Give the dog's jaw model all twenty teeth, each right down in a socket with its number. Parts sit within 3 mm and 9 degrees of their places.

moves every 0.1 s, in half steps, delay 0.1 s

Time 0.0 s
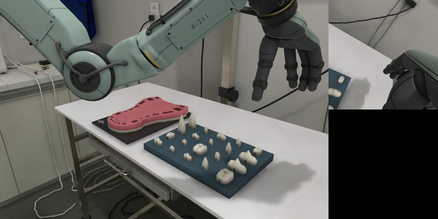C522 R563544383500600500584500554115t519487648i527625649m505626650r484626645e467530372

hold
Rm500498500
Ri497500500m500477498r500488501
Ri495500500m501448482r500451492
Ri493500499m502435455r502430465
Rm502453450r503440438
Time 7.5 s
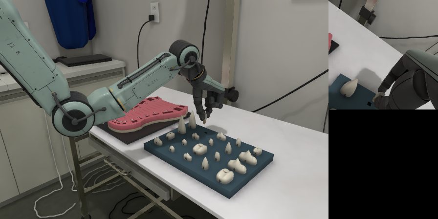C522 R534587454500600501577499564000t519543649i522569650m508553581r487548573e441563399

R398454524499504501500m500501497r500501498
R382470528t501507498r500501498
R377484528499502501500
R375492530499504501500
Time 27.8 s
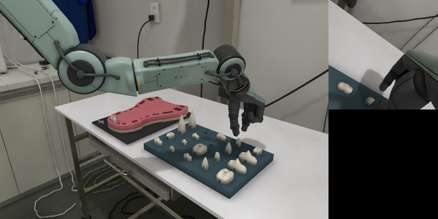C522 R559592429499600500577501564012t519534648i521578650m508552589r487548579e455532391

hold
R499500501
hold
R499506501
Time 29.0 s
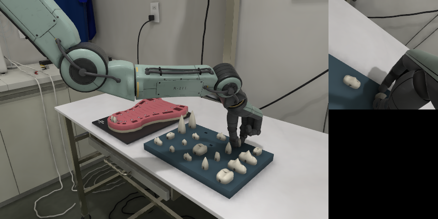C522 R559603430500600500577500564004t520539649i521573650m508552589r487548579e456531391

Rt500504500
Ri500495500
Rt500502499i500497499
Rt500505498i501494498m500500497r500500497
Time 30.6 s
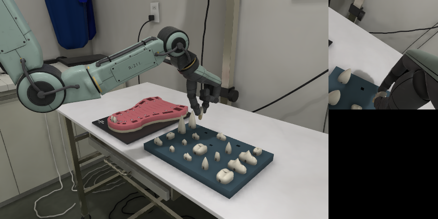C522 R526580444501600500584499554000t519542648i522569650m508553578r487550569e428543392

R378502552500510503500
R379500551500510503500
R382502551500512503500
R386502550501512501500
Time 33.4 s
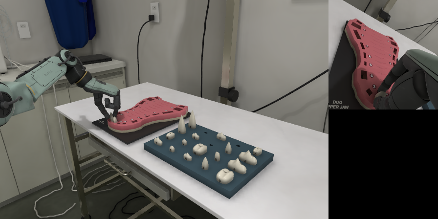C522 R445598477506600503595493530001t520541649i522569651m508554578r487551569e401547377

hold
Rt500499500
Rt500499500i500501500
Rt500497500i499503500
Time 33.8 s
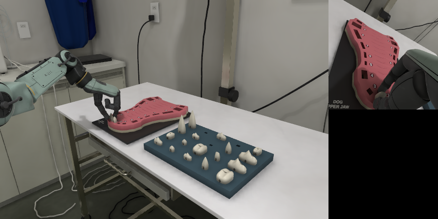C522 R445598477506600503595493530003t520540649i522570650m508554578r487551569e401547377

Rt500495500i499506500m500500502r500499503
Rt500496500m500499506r500499506
Rt500499500m500500505r500498508
R500490500m499499508
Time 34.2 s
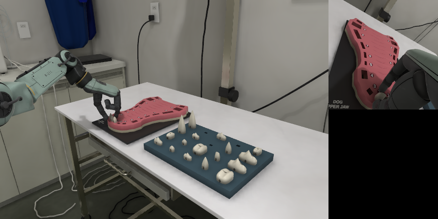C522 R445598477506600503595493530010t520535649i521576650m509553582r487550573e401547377

R500472500r500499504
R510458493500498500500
R530452479500496503500m500500502r500500502
R551458464499494504500
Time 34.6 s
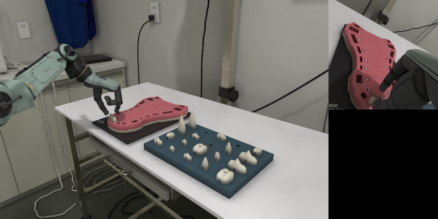C522 R447591476506600503595493531009t520536649i521576651m508552588r487549579e401547377

R567474451497492503500
R576488446497492503500
R577494444499492501500
R577498444499492501500
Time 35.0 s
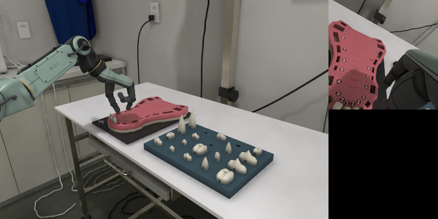C522 R462586465503600502593497537009t520536649i521576651m508552589r487549580e398547373

R576500446499492501500t500499500i500501500
R576502446499492501500t500498500
R576502446499490501500
R577500444497490500500
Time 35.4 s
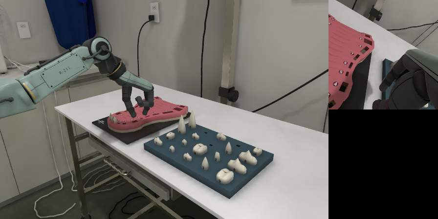C522 R478586453500600501590499543011t520535649i521577651m508552589r487549580e395547374

R581500440497492500500
R586498439499492499500
R590500435499490499500
R596500432499488499500
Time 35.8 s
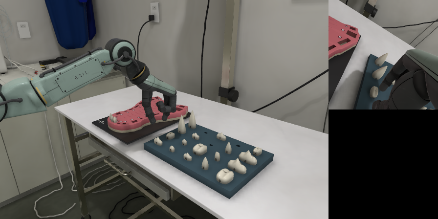C522 R497586440499600500587500550011t520534649i521577651m508552589r487549580e398547380

R598500429499488499500
R601500426499488499500
R601500426499488499500
R600500428499490499500
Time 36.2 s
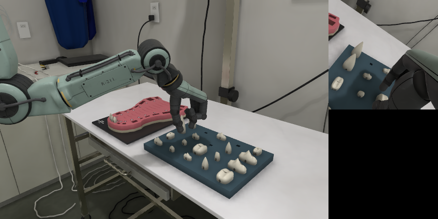C522 R519586424499600500581500558011t520534649i521577651m508552589r487549580e412547384

R590508435499490499500
R573518446500492500500
R544528468500496497500
R519534487500498497500
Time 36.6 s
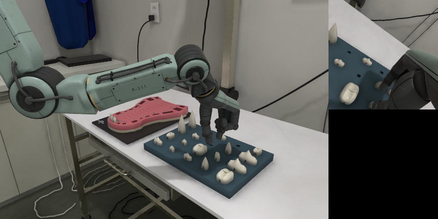C522 R537589411499600501577500564012t520534649i521577651m508552589r487549580e431543383

R503524497
hold
R499500501
hold
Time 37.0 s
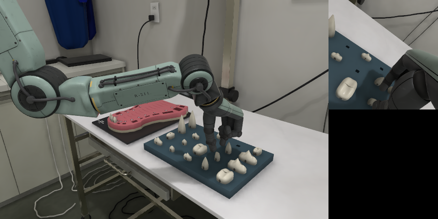C522 R538593410500600501577500564012t520534649i521577651m508552589r487549580e432543383

R500502500
R500510500
R500520500t500503500i500498500
R503530500t500505499i500495499
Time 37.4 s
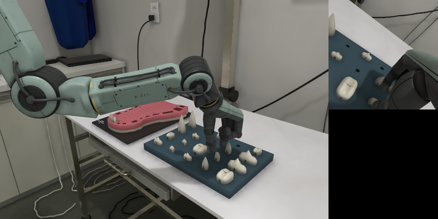C522 R538595410500600500577500564011t520534649i521577651m508552589r487549580e432543383

R503536500t500502500i500498500
R500532500t500504500i501496500
R497526500t500504500i501495500
R497514500t500505500i501494500
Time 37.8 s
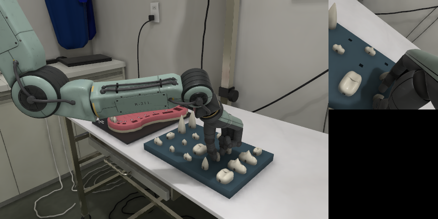C522 R538602410500600500577500564005t520539649i521573650m508552589r487549580e432543383

R500504500t500505500i500494500
Rt500501500i500499500
Rt500505498i500496498m500500499r500500499
Rt501507497i501494497m500500496r500500496
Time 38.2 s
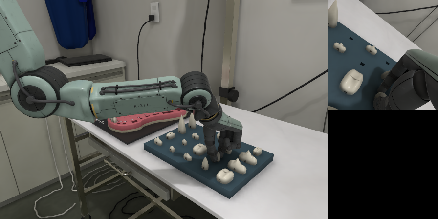C522 R538603410500600501577499564001t520540649i522569651m508552589r487549580e432543383

Rt500509498i501493498
R500498500m500500496r500500496
R500482500t500507498m500500496r500500497
R500464500499500501500t501507498i501493498m500500496r500500497
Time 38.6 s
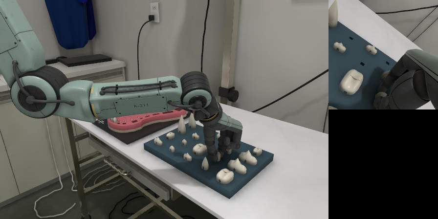C522 R538602410500600500577500564000t519542649i521569650m508553585r487549575e432543383

R497440503i501492498m500500496r500500497
R489424508500498500500m500500496r500501497
R467426524500494500500
R444440540500492500500
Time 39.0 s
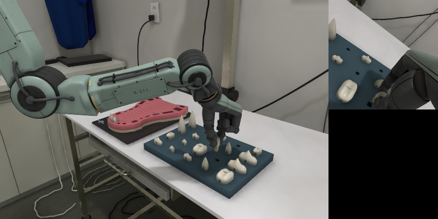C522 R536589411500600500576500565000t519542649i521569651m508553580r487549571e432543383

R422458554500490500500m500501498r499501498
R406474564500488503500
R399486571500486503500
R397494572501486501500
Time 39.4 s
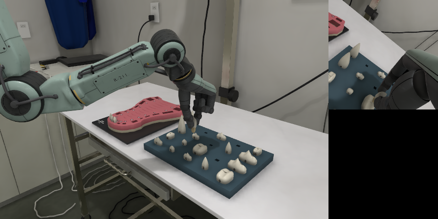C522 R519580423500600499571500571000t519542649i521569651m508554578r486551569e421546385

R397500572501486501500
R396502571501486501500
R397502570501486501500
R397502572501486501500
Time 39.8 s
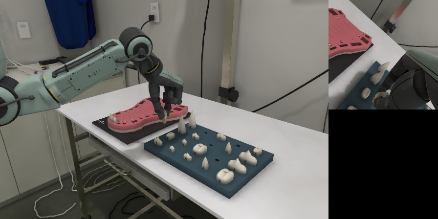C522 R496580439501600499563500578000t519542649i521569651m508554577r486551569e405547383

R397502572501486501500
R399502571501486501500
R400502570501488501500
R402502568501488501500
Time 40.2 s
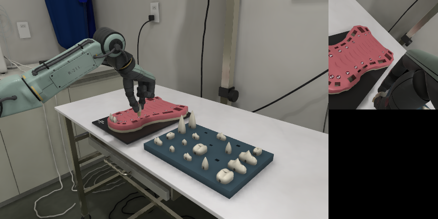C522 R474580454501600499555500583000t519542649i521569651m508554577r486551569e396547378

R412510561503488503500
R426520550503490503500
R452530533501492501500
R477536517
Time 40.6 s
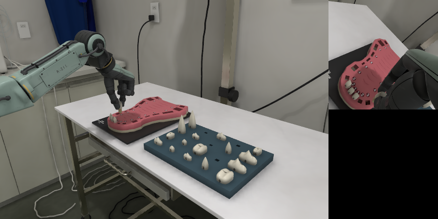C522 R456583466501600499549500587000t519542649i521569651m508554577r486551569e394547373

R493526504
hold
hold
R500500500
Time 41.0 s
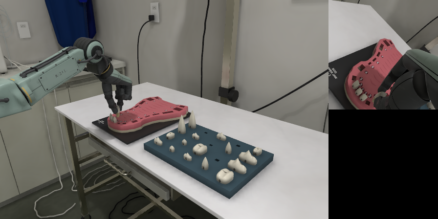C522 R454587467500600500548500588000t519542649i521569651m508554577r486551569e394547371

hold
R500512503503500500500
R500524503507502499500
R499530501509502497500
R499532499506500497500
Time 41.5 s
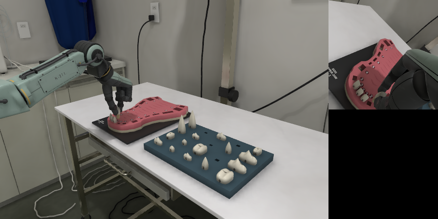C522 R454589468501600502548498588000t519542649i521569651m508554577r486551569e393547370

R499528499504500499500
R500524500
R500518500
R500514500t501506499i501494498
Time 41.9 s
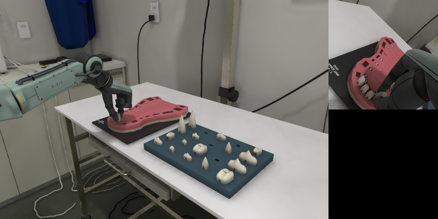C522 R454596468502600505548494587000t519542649i521569651m508554577r486551569e391546368

R500510500t501502499i501497499
R500506500t500500499i500501500
Rt500500499
Rt500499500i500501500
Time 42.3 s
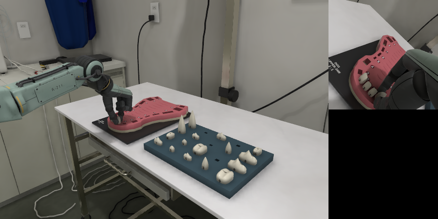C522 R454598468502600506548494587002t519540649i522569651m508554577r486551569e391546368

Ri500501500
Rt500498500i499503500
Rt500495500i499507500m500500502r500499502
Rm500501504r500499506
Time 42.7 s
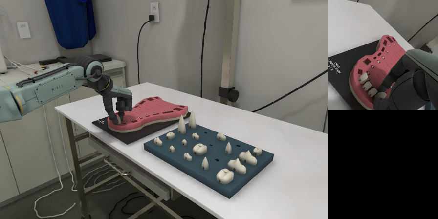C522 R454598468502600506549494587004t519539649i522571651m508554577r486551569e391546368

Rt500497500m500499508r501498507
R500494500t501500500m500500505r501499507
R500478500r500499505
R506460494i500499499m500500503r500500503
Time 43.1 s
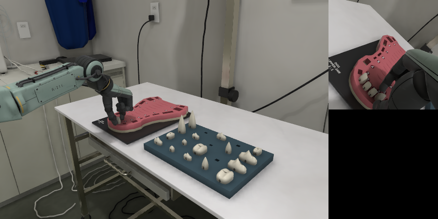C522 R454598468502600506548494587011t519535649i521577651m508553584r487548576e391546368

R523450480497504500500t500501500m500500503
R543454461496506501500r500500501
R566468441496508501500m500500502
R579484429496512501500
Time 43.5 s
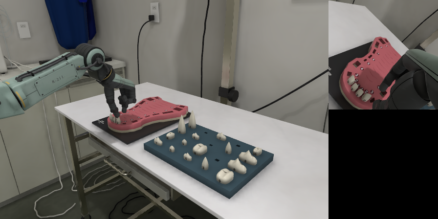C522 R459588463502600504551495586010t520536649i521576650m508553587r487548579e390546369

R586494422496514501500
R589500419496512501500t500498500i500503500m500499501
R590502418496512501500m500499501
R590502415494514500500t500498500
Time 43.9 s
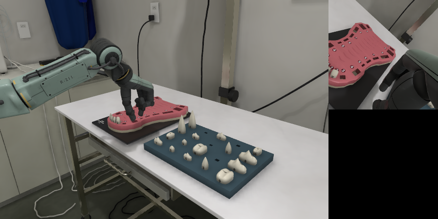C522 R480586445500600502559498581011t520535649i521577650m508553589r486548580e392547377

R594500413494514500500i499501500
R594500413497514500500
R594502413497514500500
R593502412497514500500
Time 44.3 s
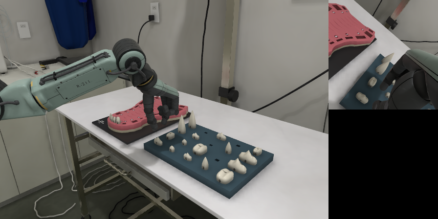C522 R497586428499600501566499575012t520534649i520579650m508552589r486548580e400548381

R594500413499514499500
R593502415499514499500
R581510423496512499500
R566520439496510499500
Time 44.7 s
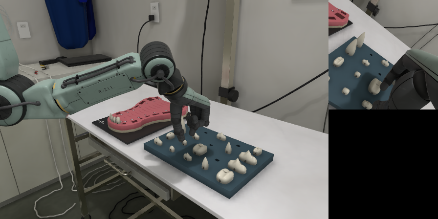C522 R518586409499600501573500568012t520534649i520579650m508552589r486548580e415547382

R541530462499506499500
R517534483499504499500
R504524496
hold
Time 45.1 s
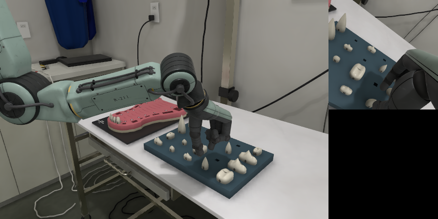C522 R528592400499600500577500564012t520534649i520579650m508552589r486548580e423545381

hold
hold
R500512500
R501524499t500502500
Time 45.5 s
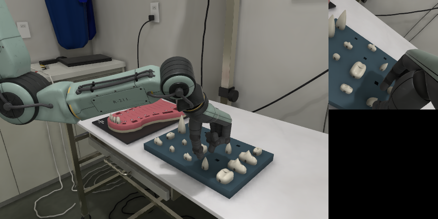C522 R528593400500600500577500564012t520534649i520579650m508552589r486548580e422545381

R500534500t500501500
R501536501t500504499i500497499m500500499r500500499
R500532500t500501500i500500501m499500500r501500500
R500524500t500504500i500497500r500500501
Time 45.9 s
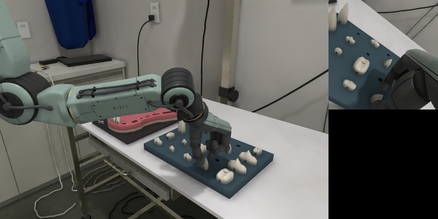C522 R528600400500600500577501564011t520536648i520578650m508552589r486548580e422545381

R500512500i500497501m500500501r500500501
R500504500t500503500i501495500
Rt500504500i501495500
Rt500498500i501494500
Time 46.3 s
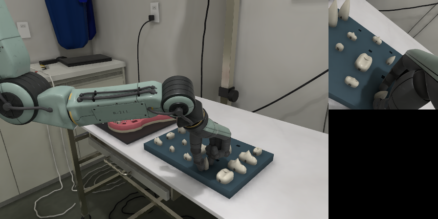C522 R528603400500600500577500564006t520539648i521575650m508552590r487548580e422545381

Ri500495500
Ri500495500
Ri501494500
Ri501494500
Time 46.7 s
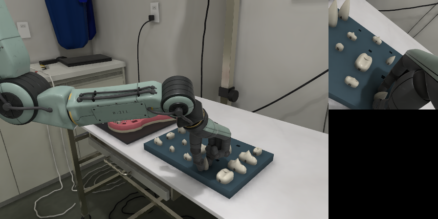C522 R528603400500600500577500564005t520537649i521570651m508552590r487548580e422545381

R499498499t500504499i501496498m500500499r500500499
R499482499t501508498i501494497m500500496r500500497
R499460501r500500496
R496436504t501508498i501494498m500500496
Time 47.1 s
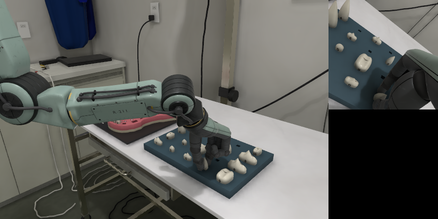C522 R528601400500600500577500564004t520537648i522567650m508552588r487548579e422545381

R489422511500502500500t500507499i501493498m500500496r500500496
R470428532500510500500m500500496
R448442553500516500500m500500496r500500497
R427460571501522501500m500500496r500501497
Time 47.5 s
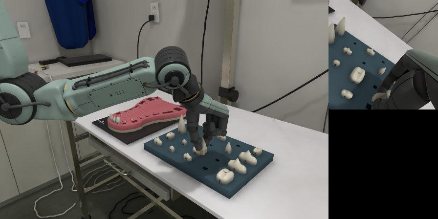C522 R525586403500600500579500561003t519538649i522567650m508553583r487548574e419546381

R417476581501524501500
R420490581500524500500t501507498m500501497r500501497
R426498576500522500500
R431500570501520501500
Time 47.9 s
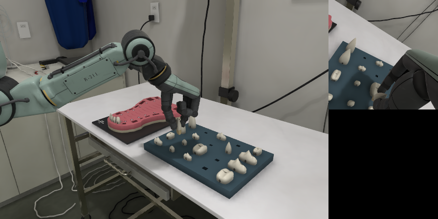C522 R508580419501600499589500547003t519538649i522567650m508553579r487549571e403548382

R434500564501520501500r500501499
R436500563501518501500
R438502563501518501500
R440502562501518501500
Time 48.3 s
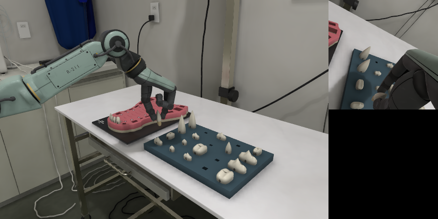C522 R493580434501600499595500532003t519538648i522568650m508554578r487550569e395547378

R440500562501518501500
R437500562501518501500
R438500563501518501500
R437500564501520501500
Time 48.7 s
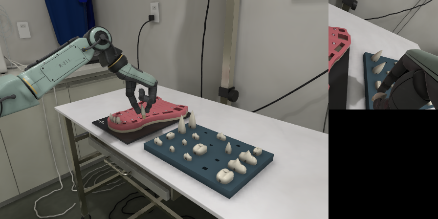C522 R479580448501600500598499519003t519538648i522568650m508554578r487551569e396547376

R434500567501520501500
R431502570500520503500
R426500576500522503500
R418500583500526503500
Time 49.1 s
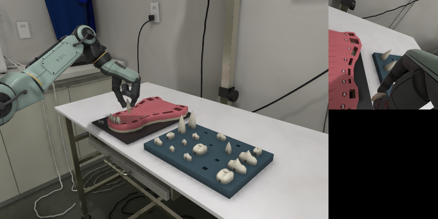C522 R465580462501600500600499503003t519538648i522568650m508554578r487551569e401548381

R420506581500524503500
R430516571500520503500
R451526550500514503500
R476534527500508503500
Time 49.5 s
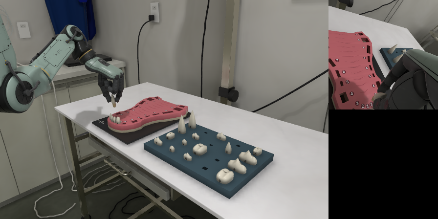C522 R448581479501600500599499485003t519538648i522568650m508554578r487551569e404546397

R493530507
R500514500
hold
hold
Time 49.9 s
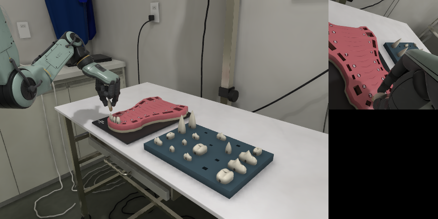C522 R444587482500600500598499482003t519538648i522568650m508554578r487551569e403546400

hold
R500514500500502503500t502507499i501493498
R501528499500504506500
R501532499500502506500
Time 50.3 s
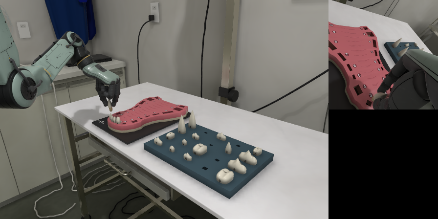C522 R444588482499600500598501481003t520538648i522568650m508554578r487551569e404546400

R501530499501500504500
R501526499
R500520500
R500518500
